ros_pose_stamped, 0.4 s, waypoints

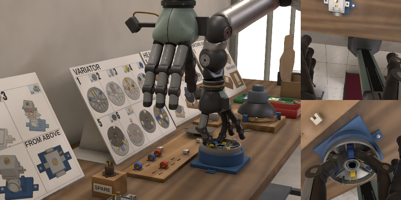R 487 -222 924, -3 -5 -100, -55 -83 6, 8, tips 0 -13 145, 23 83 143, 0 12 146, -23 83 143. L 414 254 1152, 0 0 -100, 0 -100 0, 126, tips 0 76 145, 23 -74 147, 0 -74 147, -23 -74 147. Base. Camera 110 1018 1309, 41 -89 -21, -91 -42 0
right_pose: {position: {x: 0.4871, y: -0.2219, z: 0.9238}, orientation: {x: 0.957, y: -0.288, z: -0.008, w: 0.030}}
right_gripper: {position: 0.0080}
right_thumb: {thumb_x: 0.0000, thumb_y: -0.0133, thumb_z: 0.1448}
right_index: {index_x: 0.0230, index_y: 0.0829, index_z: 0.1428}
right_middle: {middle_x: 0.0000, middle_y: 0.0125, middle_z: 0.1463}
right_ring: {ring_x: -0.0230, ring_y: 0.0829, ring_z: 0.1428}
left_pose: {position: {x: 0.4139, y: 0.2542, z: 1.1520}, orientation: {x: 1.000, y: 0.000, z: -0.001, w: 0.000}}
left_gripper: {position: 0.1261}
left_thumb: {thumb_x: 0.0000, thumb_y: 0.0757, thumb_z: 0.1449}
left_index: {index_x: 0.0230, index_y: -0.0741, index_z: 0.1465}
left_middle: {middle_x: 0.0000, middle_y: -0.0741, middle_z: 0.1465}
left_ring: {ring_x: -0.0230, ring_y: -0.0741, ring_z: 0.1465}
base: {forward: 0.0000, left: 0.0000, turn_left: 0.000}

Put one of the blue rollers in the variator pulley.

right_pose: {position: {x: 0.4872, y: -0.2219, z: 0.9239}, orientation: {x: 0.957, y: -0.288, z: -0.008, w: 0.030}}
right_gripper: {position: 0.0116}
right_thumb: {thumb_x: 0.0000, thumb_y: -0.0151, thumb_z: 0.1448}
right_index: {index_x: 0.0230, index_y: 0.0825, index_z: 0.1430}
right_middle: {middle_x: 0.0000, middle_y: 0.0144, middle_z: 0.1465}
right_ring: {ring_x: -0.0230, ring_y: 0.0825, ring_z: 0.1429}
left_pose: {position: {x: 0.4140, y: 0.2544, z: 1.1519}, orientation: {x: 1.000, y: 0.000, z: -0.001, w: 0.000}}
